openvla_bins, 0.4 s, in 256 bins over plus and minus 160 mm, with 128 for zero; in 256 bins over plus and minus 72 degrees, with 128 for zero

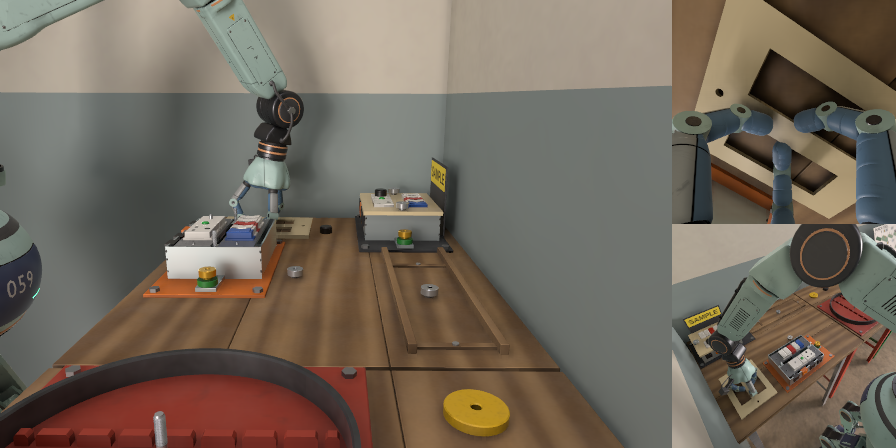R -162 8 1067, -20 95 24, 98 20 4, 24, tips 0 -20 131, 18 8 132, -18 8 132. Base. Camera 271, 0 -97 -24

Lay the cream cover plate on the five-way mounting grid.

127 83 102 128 98 120 15 128 128 128 128 128 128 128 128 128 128 128 128
